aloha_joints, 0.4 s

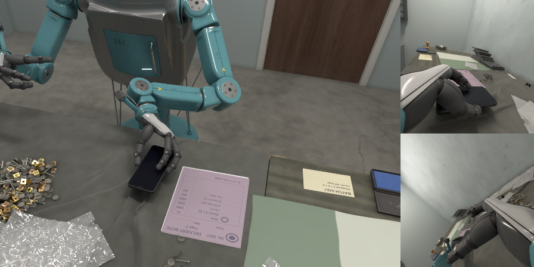R joints 46 19 -6 110 85 -57 52, 584 -79 951, -15 99 3, 99 15 2, 96, tips 15 -12 123, 21 106 124, 4 106 125. L joints 61 30 -52 107 -20 -101 140, 682 260 796, 85 0 -52, -8 -99 -12, 56, tips 16 -11 124, 21 -72 125, 3 -92 126. Torso joints 106. Camera 1241 501 1396, -75 -16 -64, -24 97 4
[1.064, 0.532, -0.907, 1.875, -0.351, -1.766, 2.442, 0.58, 0.016, -0.011, 0.124, 0.021, -0.072, 0.125, 0.003, -0.092, 0.126, 0.806, 0.339, -0.111, 1.928, 1.485, -0.989, 0.912, 1.00, 0.015, -0.012, 0.123, 0.021, 0.106, 0.124, 0.004, 0.106, 0.125, 0.106]

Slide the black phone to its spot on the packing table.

[1.054, 0.365, -0.971, 1.910, -0.449, -1.871, 2.382, 0.43, 0.016, -0.022, 0.124, 0.021, -0.072, 0.125, 0.004, -0.082, 0.125, 0.805, 0.340, -0.110, 1.926, 1.485, -0.989, 0.910, 1.00, 0.015, -0.012, 0.123, 0.021, 0.106, 0.124, 0.004, 0.106, 0.125, 0.106]
